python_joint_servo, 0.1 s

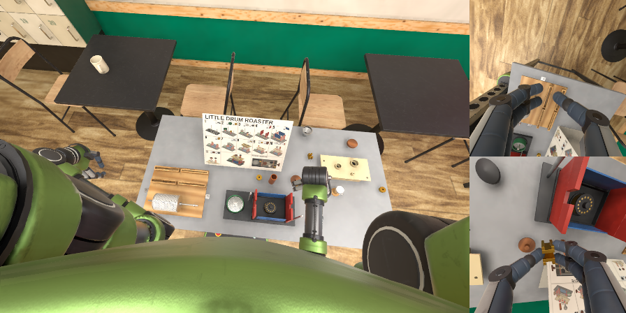R joints 5 -22 114 -26 -76 -106, 353 -260 151, 7 21 -98, -29 94 18, 11, tips 0 -13 145, 12 15 146, -12 15 146. L joints 64 -1 117 31 -89 134, 306 557 283, 0 0 -100, 98 19 0, 15, tips 0 17 145, 12 -16 147, -12 -16 147. Torso joints 833. Base. Camera 91 7 1007, 40 4 -91, 10 -100 0
right.servo_j([0.083, -0.385, 1.997, -0.452, -1.331, -1.851])
right.gripper.move(0.011)
right.move_thumb(0.000, -0.013, 0.145)
right.move_index(0.012, 0.015, 0.146)
right.move_middle(-0.012, 0.015, 0.146)
left.servo_j([1.122, -0.013, 2.034, 0.544, -1.557, 2.331])
left.gripper.move(0.015)
left.move_thumb(0.000, 0.017, 0.145)
left.move_index(0.012, -0.016, 0.147)
left.move_middle(-0.012, -0.016, 0.147)
torso.move(0.833)
base.move(0.000, 0.000, 0.000)

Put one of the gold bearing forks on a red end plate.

right.servo_j([0.055, -0.549, 2.158, -0.457, -1.422, -1.635])
right.gripper.move(0.000)
right.move_thumb(0.000, 0.001, 0.138)
right.move_index(0.012, 0.003, 0.141)
right.move_middle(-0.012, 0.002, 0.142)
left.move_thumb(0.000, 0.016, 0.145)
left.move_middle(-0.012, -0.015, 0.147)
